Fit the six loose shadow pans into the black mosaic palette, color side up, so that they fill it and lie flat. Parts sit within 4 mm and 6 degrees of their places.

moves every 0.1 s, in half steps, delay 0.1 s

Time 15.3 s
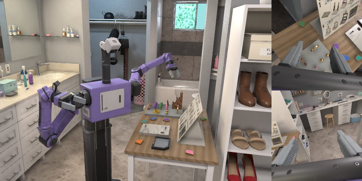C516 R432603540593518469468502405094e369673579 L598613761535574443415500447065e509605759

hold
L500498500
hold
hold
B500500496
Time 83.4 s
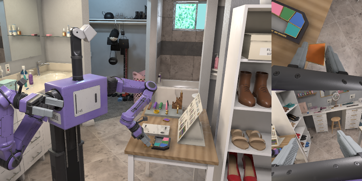C516 R427580467598518492492502400094e357650490 L529681578566575496493501400043e530610650

L535500435499554502500
L543500453497554501500
L549498475497552501500
L547498506498552499500
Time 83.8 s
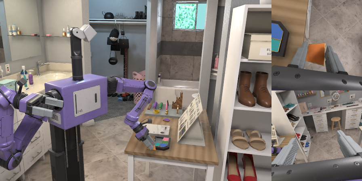C516 R427580467598518492492502400094e357650490 L535681570562576478465500406043e528609655

L540498530500552500500
L531500547500554500500
L524500555499554502500
L517498558497554501500
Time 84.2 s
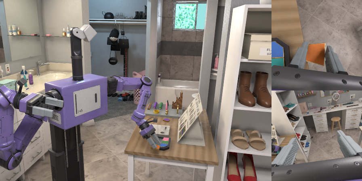C516 R427580467598518492492502400094e357651490 L541681575553576461440501420043e519605672

L514498561499552502500
L511500562500552500500
L509500561500552500500
L509500561498552499500
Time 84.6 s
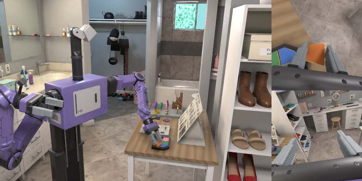C516 R427580467598518492492502400094e357651490 L543682585539576449420500440043e506601686

L509500561497552501500
L510500559498550499500
L511500557498546499500e474464513
L512502555498546499500
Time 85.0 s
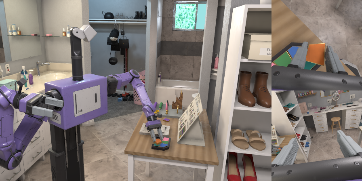C516 R427580467598518492492502400094e357650490 L544682594523577440407500463043e498597691

L511504557498546499500
L508508558498550499500
L507508557496552500500
L503512552496554500500
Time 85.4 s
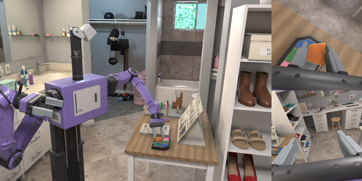C516 R427580467598518492492502400094e357650490 L546684604508577436401500488043e496595692

L502516545496554500500
L500520537498554499500
L499524527498554499500
L497522517500548500500
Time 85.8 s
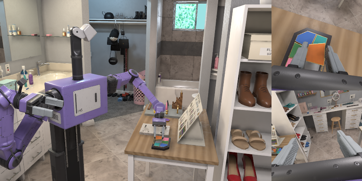C516 R427580467598518492492502400094e357650490 L546686610489576435401500516043e499598691

L497514510500532500500
hold
hold
hold
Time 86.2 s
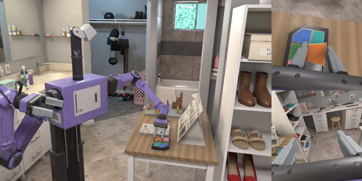C516 R427580467598519492492502400094e357650490 L545688611481575437404500529043e502599689

hold
hold
L499504506
L499508511
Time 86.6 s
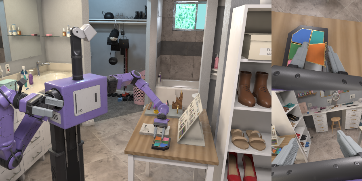C516 R427580467598519492492502400094e357650490 L545688611480576437405500530043e502599689

L498510512
L500510509
L500510504
L500510500
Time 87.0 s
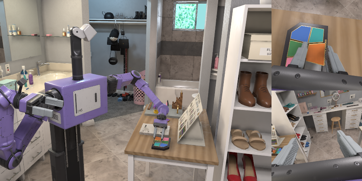C516 R427580467598518492492502400094e357650490 L545690613481576437404500530043e502599689

L501508498
L504506498
hold
L503504499
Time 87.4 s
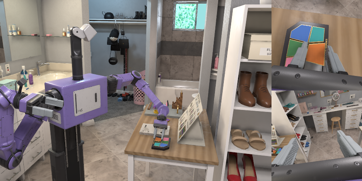C516 R427580467598518492492502400094e357650490 L546691613480575437405500530043e503600688

L500506496
L498506492
L496506491
hold
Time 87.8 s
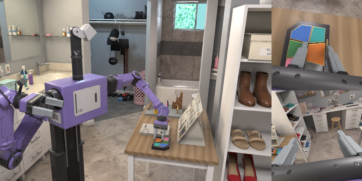C516 R427580467598518492492502400094e357650490 L545692612481576437404500530043e503600688

hold
L500500500500500500510
L500500500500500500508
hold
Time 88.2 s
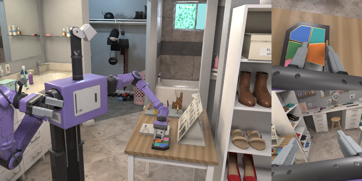C516 R427580467598518492492502400094e357650490 L545692611481576437404500530052e504600687

hold
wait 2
L500486500
L500472500500498500500
L503458499500484500500
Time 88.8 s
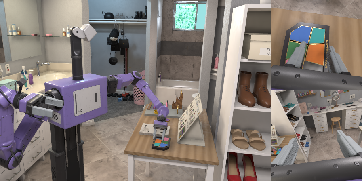C516 R427580467598519492492502400094e357650490 L545691611481576437404500529051e503600688

L504454500500470500500
L504464500500472500500
hold
L503490499498492499500e482512508
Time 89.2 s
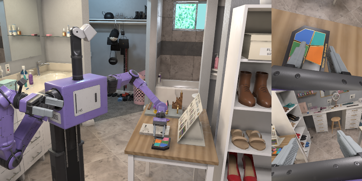C516 R427580467598518492492502400094e357650490 L546685611489576436401500517051e497598692

Re500502491 Le484520507
L503494502500494500521
L507474504500482500500e466514515
L512452511499466502500
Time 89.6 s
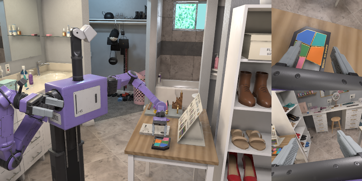C516 R427580467598519492492502400094e357651489 L547684612492576435401500513072e494600693

L521438519497454501500
L531432531498448499500
L539438541498448499500
L546446552500446500500
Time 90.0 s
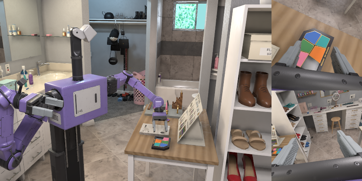C516 R427580467598518492492502400094e357651489 L550674616508575434401500487072e484600697

L551460559499446502500
L557470565498446499500
L557482569498446499500e467486506
L558490572498446499500e474484506
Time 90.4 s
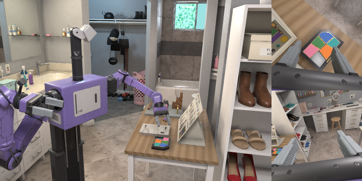C516 R427580467598518492492502400094e357651489 L559668625527575439409500460072e477598699

L556496576500446500500
L555498577500446500500
L551498580500446500500
L545500583499446497500
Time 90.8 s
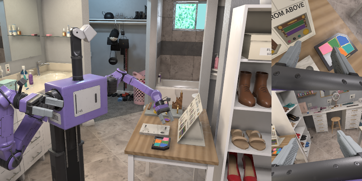C516 R427580467598518492492502400094e357651489 L567668637543575449424499435072e474596700

L539500585499446497500e486474501
L533500588499446497500
L527498589500446500500
L522500591500446500500
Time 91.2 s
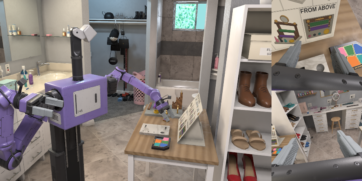C516 R427580467598518492492502400094e357651489 L573668650556574463446500416072e472592700

L516498592500446500500
L511500594499446497500
L503498596499446497500
L497500595499446497500
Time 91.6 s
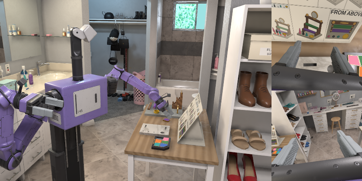C516 R427580467598518492492502400094e357651489 L575668665565574481472500404072e468591700

L494502596500444500500
L492504595500444500500
L493510593501444498500
L493516593501446498500
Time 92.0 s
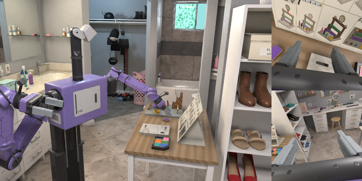C516 R427580467598518492492502400094e357651489 L574669679568574500501499400072e462596701

L494522591501446498500
L497528590501446498500
L496534588501446498500
L499540582501446498500
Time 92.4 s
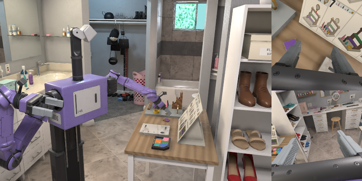C516 R427580467598518492492502400094e357651489 L573673693566573520529499404072e461602701

L501546579500446500500e532528497
L502550573500446500500
L502550565502446501500
L501546556503446499500
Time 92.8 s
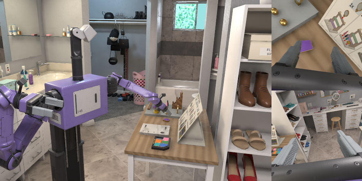C516 R427580467598518492492502400094e357651489 L574680705557573537555499417072e467606700

L499540546503444499500
L500532537501448498500
L501522523501462498500
L499512513
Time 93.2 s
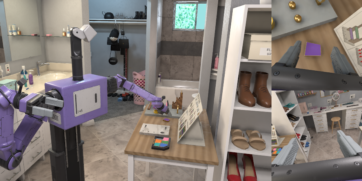C516 R427580467598519492492502400094e357651489 L574686712545572552576499435072e475609699

hold
hold
hold
hold
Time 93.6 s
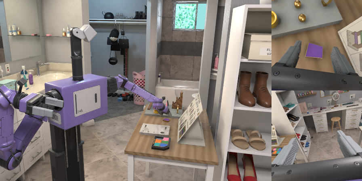C516 R427580467598518492492502400094e357651489 L573686712543572554578499438072e476609699

L507522508
L512544516501500503500
L512556519
L509552512
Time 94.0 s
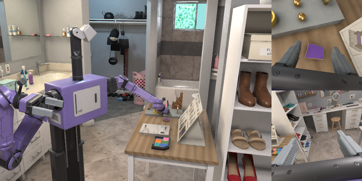C516 R427580467598518492492502400094e357651489 L575691714543572554578500438072e479610698

L505534507
hold
hold
hold
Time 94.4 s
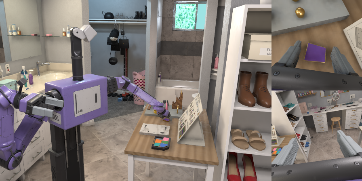C516 R427580467598518492492502400094e357651489 L575696715543572554578501438072e482611697

hold
hold
L500500500500500500471
hold
hold
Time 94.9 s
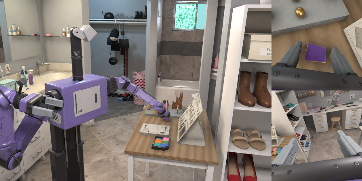C516 R427580467598519492492502400094e357651489 L575696715543572554578501438049e482611697

hold
hold
L500500500500500500493
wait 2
L500486500500500500504
L500472500500504500500
L502460497500516500500
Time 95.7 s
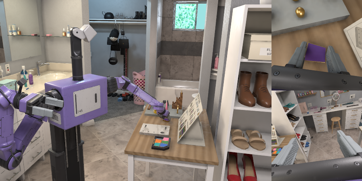C516 R427580467598519492492502400094e357651489 L575695715543572554578501438049e481611697

L501456494500532500500
L499450486500544500500
L494444478500550500500
L487440467499554497500
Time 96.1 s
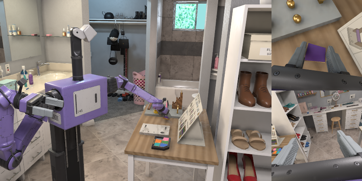C516 R427580467598518492492502400094e357651489 L575688714550573547567501426049e473609699

L479444456499554497500
L472452447499554497500
L467462440500554500500
L463472435500554500500e448452503
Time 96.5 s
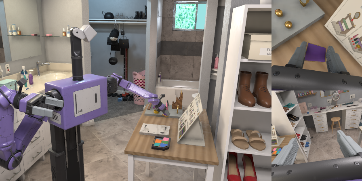C516 R427580467598518492492502400094e357651489 L572680707562572530544500410049e461604701

Re500500500 L461480432500554500500e459444500
L458488428500554500500
L457494427500554500500
L457498427498554499500
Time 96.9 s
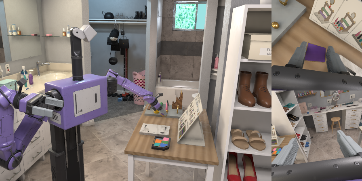C516 R427580467598518492492502400094e357651489 L566677696568572511516501401049e455595701

L457500427497554501500
L460500424497554501500
L461500423499554502500
L464502422500554500500
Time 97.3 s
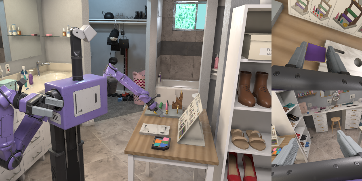C516 R427580467598518492492502400094e357651489 L560676685568572491487500401049e459582699

L467502421500554500500
L469502418498554499500
L471502417497554501500
L473502413499554502500
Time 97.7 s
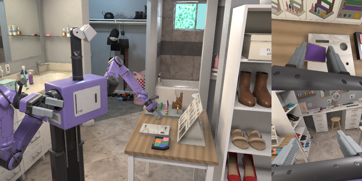C516 R427580467598518492492502400094e357651489 L555676673563572472459501409049e470569694

L477502415499554502500
L481502416499554502500
L486500416500554500500
L488500417500554500500
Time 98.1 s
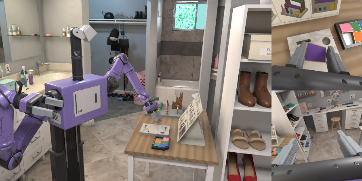C516 R427580467598518492492502400094e357651489 L551676660552573455435500424049e480565690

L492500417498554499500
L494500418497554501500
L496502417499554502500
L497504420500554500500
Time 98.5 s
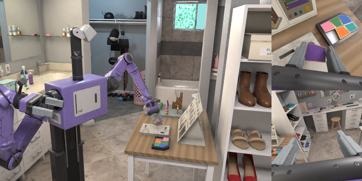C516 R427580467598518492492502400094e357651489 L550677647537572442416500446049e489565687

L497506420500554500500
L499510421500554500500
L498516423500554500500
L497524429500554500500
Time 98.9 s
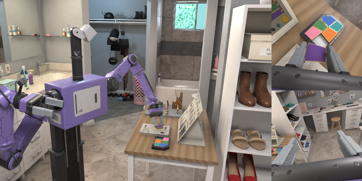C516 R427580467598518492492502400094e357651489 L550678634518572434404500473049e498568683

L497530436500554500500
L496536450500554500500
L496540463500552500500e549562487
L492540477500552500500e538566494
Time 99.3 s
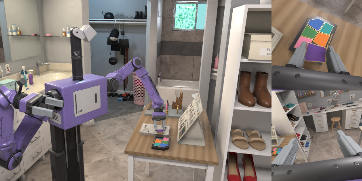C516 R427580467598519492492502400094e357651489 L549682624498572431400500502049e506576681

L493536489500550500500e524568502
L493526496500536500500
hold
L497506501500508500500
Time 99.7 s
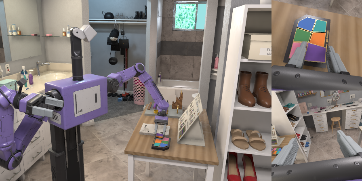C516 R427580467598519492492502400094e357651489 L548688622481572433404500527049e509585681

hold
hold
hold
L501502503
L501506505
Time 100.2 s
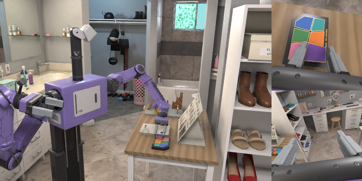C516 R427580467598518492492502400094e357651489 L548688622480572434404500529049e509585682

L500512504
L501514503500502500500e499522506
L502512497e495522509
L502508492
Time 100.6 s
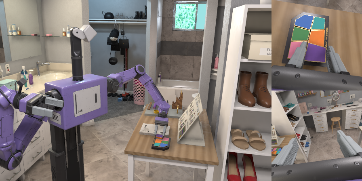C516 R427580467598518492492502400094e357651489 L548690623480572434404500529049e509588682

L502506492500500500500
L500506496
L498506499
L497506501
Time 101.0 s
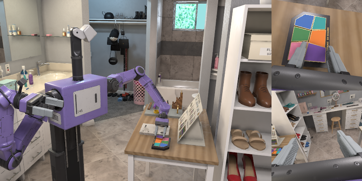C516 R427580467598518492492502400094e357651489 L549691622479572434404500529049e509589683

L499506502
L500504500
hold
L500502500500500500510
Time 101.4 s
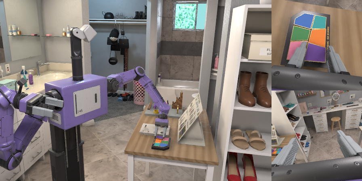C516 R427580467598518492492502400094e357651489 L549692622480572434404500529049e509590683

L500500500500500500508
hold
hold
hold
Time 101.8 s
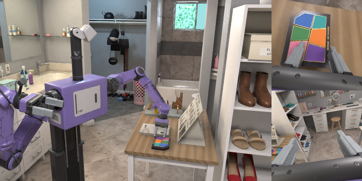C516 R427580467598518492492502400094e357651489 L549692622479572434404500529057e509590683

hold
L500486500
L500470500
L502446497
L507428492500500500537
L516408484
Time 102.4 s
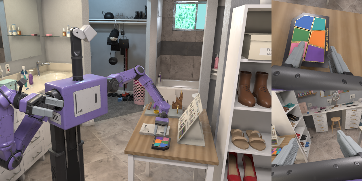C516 R427580467598518492492502400094e357651489 L549687622480572434404500529058e508585683

L522398478
L525402477
L520418481
L511446488
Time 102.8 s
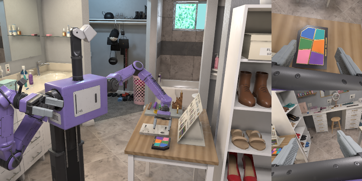C516 R427580467598518492492502400094e357651489 L552672619480572434404500529094e505577682

L506470494
hold
hold
hold
